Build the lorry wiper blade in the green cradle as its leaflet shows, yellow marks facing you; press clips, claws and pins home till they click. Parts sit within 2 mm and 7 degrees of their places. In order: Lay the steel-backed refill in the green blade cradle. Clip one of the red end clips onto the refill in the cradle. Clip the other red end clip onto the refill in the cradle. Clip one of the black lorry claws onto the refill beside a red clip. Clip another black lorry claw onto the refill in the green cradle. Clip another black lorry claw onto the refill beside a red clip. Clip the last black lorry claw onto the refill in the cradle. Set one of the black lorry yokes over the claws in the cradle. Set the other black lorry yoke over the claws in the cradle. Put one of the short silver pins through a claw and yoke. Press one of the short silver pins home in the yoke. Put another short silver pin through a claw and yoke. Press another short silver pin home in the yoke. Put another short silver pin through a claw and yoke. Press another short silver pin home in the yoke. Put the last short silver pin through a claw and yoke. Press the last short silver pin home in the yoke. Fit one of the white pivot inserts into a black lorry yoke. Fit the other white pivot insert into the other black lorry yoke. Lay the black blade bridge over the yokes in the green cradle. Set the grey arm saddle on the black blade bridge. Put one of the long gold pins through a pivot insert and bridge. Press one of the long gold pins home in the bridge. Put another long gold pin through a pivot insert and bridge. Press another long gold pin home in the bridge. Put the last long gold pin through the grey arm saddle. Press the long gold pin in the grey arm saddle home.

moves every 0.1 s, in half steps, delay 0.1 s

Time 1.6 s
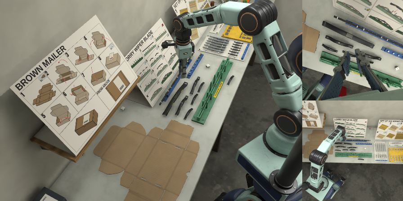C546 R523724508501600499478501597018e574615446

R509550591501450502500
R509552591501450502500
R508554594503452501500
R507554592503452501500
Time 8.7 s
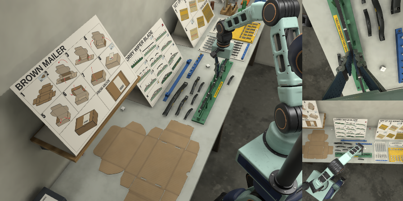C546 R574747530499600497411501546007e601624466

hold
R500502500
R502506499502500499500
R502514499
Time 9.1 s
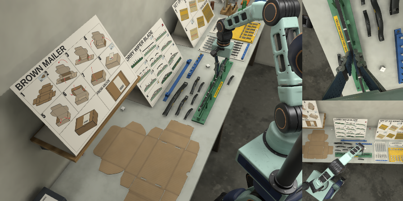C546 R573746530499600496411501546007e601624467

R500520500
R500522500
R500520500
R502514499
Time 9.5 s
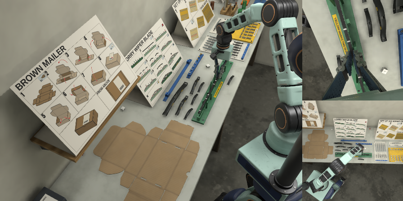C546 R574751530499600497411501546007e601625468

R504508498
R503506501
R502506504
R499506503502500499500
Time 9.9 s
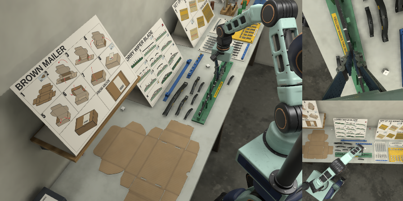C546 R574753530499600497411500546007e601626469

R498506501504500498500
R500504500504500498500
R502504499
R501506497502500499500
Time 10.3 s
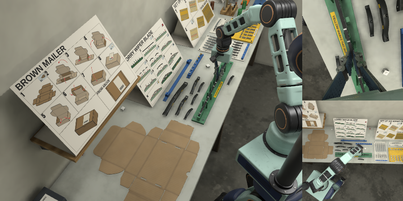C546 R574754530500600499411500546007e600626469

R499506498
R500504500
R500504500
hold
hold
R500500500
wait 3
R500500500500500500510
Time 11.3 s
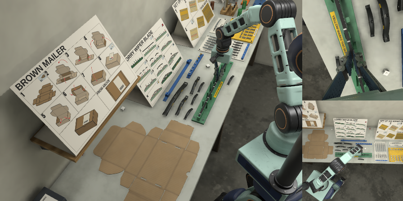C546 R574754530500600500411500546007e599626469

R500500500500500500509
hold
hold
R500498500
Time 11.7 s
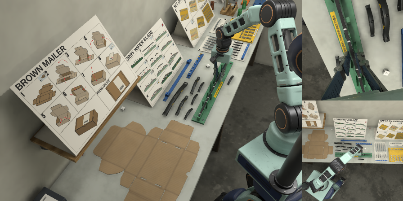C546 R574754530500600500411500546016e599626469

R500490500
R500476500499504503500
R502458499495512509500
R504446498491522518500
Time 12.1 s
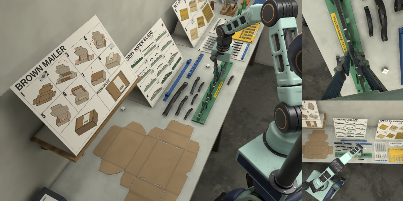C546 R574751529499600499412499548016e600625468

R505446497486534527500
R507448497484540532500
R506450495483542533500
R506450495483542533500
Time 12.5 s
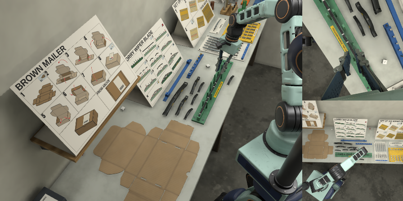C546 R575739529478597493429489569016e610621465

R505450497483542535500
R505450497483544535500
R505450497483542533500
R505454497486538531500
